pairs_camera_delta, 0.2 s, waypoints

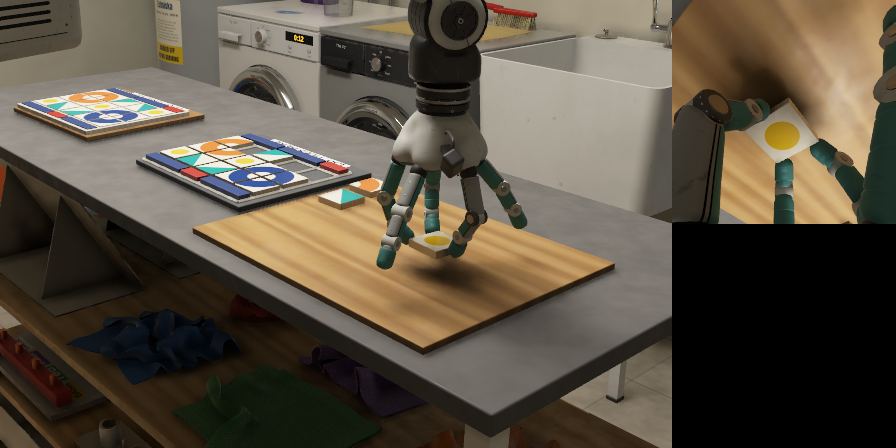R 116 13 1045, -1 93 36, -60 -29 75, 50, tips 0 -33 147, 104 -34 136, 19 27 146, -19 27 147, -103 -33 137. Base. Camera 436, 1 -93 -36

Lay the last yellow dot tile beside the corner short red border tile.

position x=-14 y=-18 z=+26 rotation rx=+0.0 ry=-0.5 rz=-0.1 grip=-15 thumb thumb_x=+0 thumb_y=+4 thumb_z=-1 index index_x=-2 index_y=+1 index_z=+1 middle middle_x=-1 middle_y=-2 middle_z=-1 ring ring_x=+1 ring_y=-3 ring_z=-1 little little_x=+0 little_y=+0 little_z=+0
